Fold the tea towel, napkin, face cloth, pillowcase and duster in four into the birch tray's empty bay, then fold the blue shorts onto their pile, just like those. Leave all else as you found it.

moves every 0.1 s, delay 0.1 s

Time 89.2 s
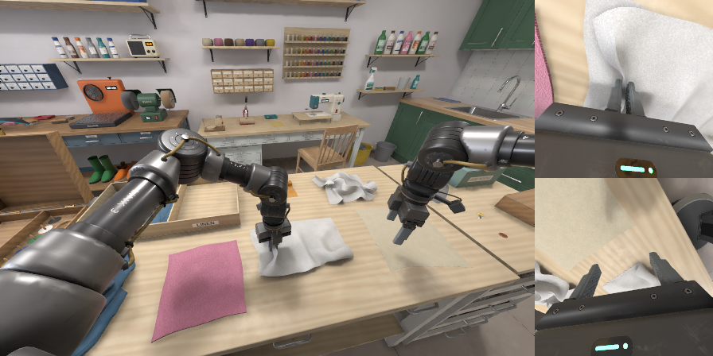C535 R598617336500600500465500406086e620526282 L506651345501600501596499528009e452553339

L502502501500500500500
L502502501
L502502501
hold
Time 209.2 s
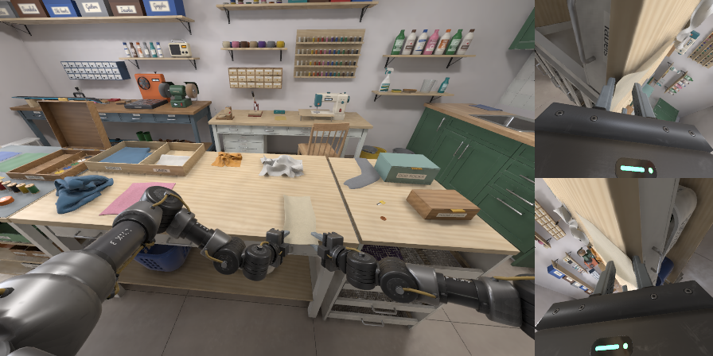C535 R545651355466548581494585447031e628597275 L521651357550548572505415553031e427591335

R499498498 L500497499
hold
hold
hold
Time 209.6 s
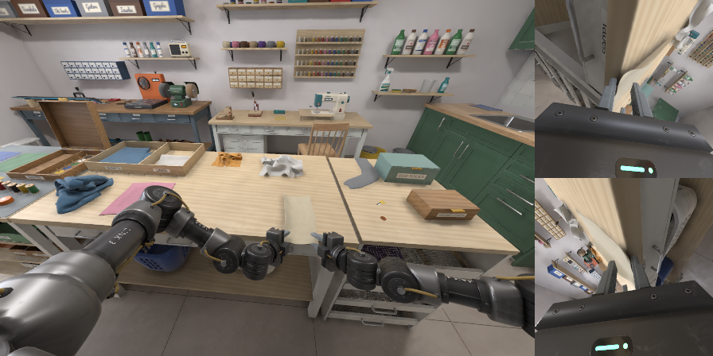C535 R545650354466548581494585447026e628597275 L521650356550548572505415553026e427591335

hold
L499500499
hold
R500500500
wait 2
R500500499500500500493 L500500500500500500493
R500501499500500500487 L500500499500500500487
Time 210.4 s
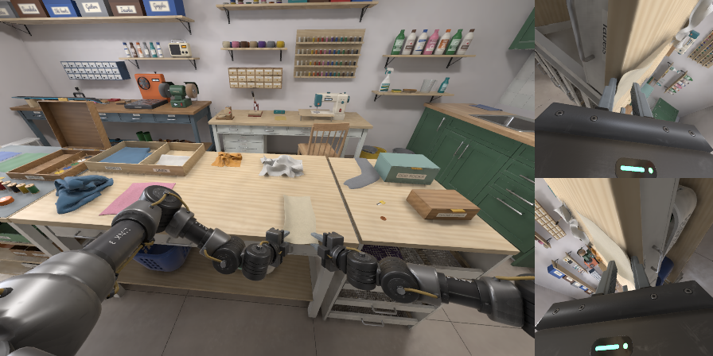C535 R545650354466548581494585447026e628597275 L520650356550548572505415553026e427591335

R500501498 L500501498
R500501498500500500493 L500501497500500500486
R500500498
R500500498501500500494 L500500498500500500493
